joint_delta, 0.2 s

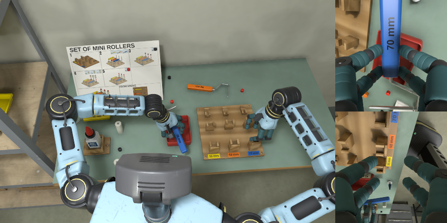R joints 98 60 -90 94 -71 94 11, 477 -261 1039, -11 23 -97, -91 -41 0, 35, tips 19 -26 131, 19 26 131, -19 26 131, -19 -26 131. L joints 101 40 -107 112 92 -57 12, 456 46 965, 15 -33 -93, -48 80 -36, 18, tips 19 16 129, 19 -18 130, -19 -18 130, -19 17 130. Torso joints 708. Base. Camera -97 -80 1992, 52 15 -84, 24 -97 -2

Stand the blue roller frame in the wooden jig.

R467480532460557500240501t500500500i500500499m500500499r500500500 L500445530501391603686485t500467479i500549459m500548459r500454462 B500500500
